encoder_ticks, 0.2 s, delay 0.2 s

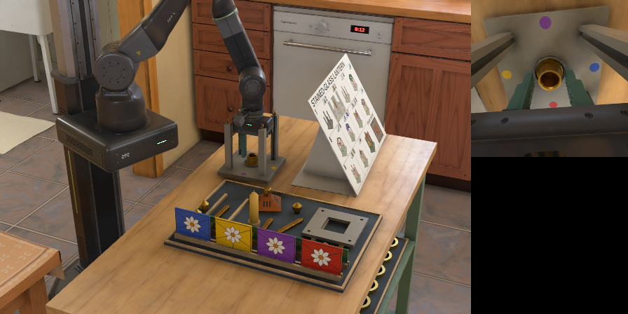R joints -47 50 108 0 23 112, 370 242 49, 0 0 -100, -91 -42 0, 43. Torso joints 487. Base. Camera 1669 -991 958, -66 59 -46, 67 74 -1
1509,2612,3275,2050,2307,3325,43,487,0,0,2048

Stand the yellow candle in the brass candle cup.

1512,2461,3269,2049,2463,3323,43,487,0,0,2048
